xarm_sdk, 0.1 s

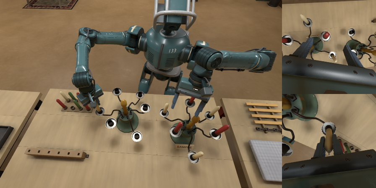R 548 -228 221, 0 0 -100, 90 -44 0, 19. L 490 203 383, 42 0 -91, 1 -100 1, 85. Base. Camera 781 126 846, -52 -20 -83, -38 93 1
right.set_servo_cartesian([548.2, -228.3, 221.0, 179.9, -0.1, 63.7])
right.set_gripper_position(146)
left.set_servo_cartesian([489.5, 203.4, 383.0, 179.3, -25.1, 1.1])
left.set_gripper_position(654)
base.move(0.0, 0.0, 0.0)

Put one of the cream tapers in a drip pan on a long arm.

right.set_servo_cartesian([548.5, -227.4, 201.6, 180.1, -0.1, 63.7])
right.set_gripper_position(0)
left.set_servo_cartesian([490.5, 203.2, 382.7, 179.4, -25.1, 1.1])
base.move(-0.1, 0.1, 0.0)
